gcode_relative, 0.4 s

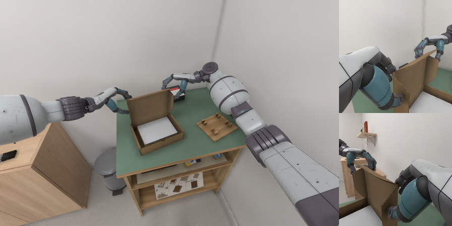R 810 -37 1074, -28 58 -77, 51 77 39, 45, tips 21 25 153, 30 90 154, 6 91 154. L 716 181 1075, 23 -60 -77, -90 16 -40, 45, tips 20 -25 153, 30 -90 154, 6 -90 155. Base. Head -3 42. Camera 124 -4 1547, 74 -4 -67, -5 -100 0

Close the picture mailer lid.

T1 G91 G1 X-40.1 Y-5.6 Z-19.5 A0.0 B0.0 C0.0 S44.6
T2 G91 G1 X-31.3 Y-24.4 Z-18.9 A0.0 B0.0 C0.0 S43.6
